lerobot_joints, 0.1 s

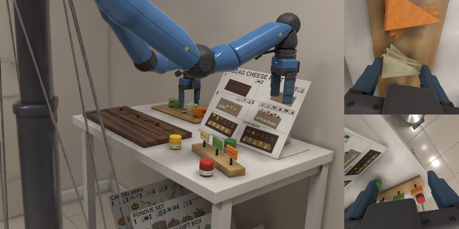R joints -16 47 69 0 -115 16, 648 -50 241, 0 0 -100, 0 -100 0, 94. L joints 45 32 62 0 -94 -114, 467 600 60, 0 0 -100, -93 -36 0, 72. Torso joints 782. Base. Camera 131 -1271 520, 13 96 -26, 99 -13 2
{"right_j1.pos": -16.3, "right_j2.pos": 46.5, "right_j3.pos": 68.7, "right_j4.pos": 0.0, "right_j5.pos": -115.2, "right_j6.pos": 16.3, "right_grip.pos": 100, "left_j1.pos": 44.8, "left_j2.pos": 32.3, "left_j3.pos": 61.6, "left_j4.pos": 0.0, "left_j5.pos": -93.8, "left_j6.pos": -113.5, "left_grip.pos": 77, "t1.pos": 781.8, "forward.pos": 0.0, "left.pos": 0.0, "turn_left.pos": 0.0}

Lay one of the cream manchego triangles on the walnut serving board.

{"right_j1.pos": -16.3, "right_j2.pos": 46.5, "right_j3.pos": 68.7, "right_j4.pos": 0.0, "right_j5.pos": -115.2, "right_j6.pos": 16.3, "right_grip.pos": 100, "left_j1.pos": 44.8, "left_j2.pos": 32.3, "left_j3.pos": 62.5, "left_j4.pos": 0.0, "left_j5.pos": -94.7, "left_j6.pos": -113.0, "left_grip.pos": 76, "t1.pos": 781.8, "forward.pos": 0.1, "left.pos": -0.1, "turn_left.pos": 0.0}
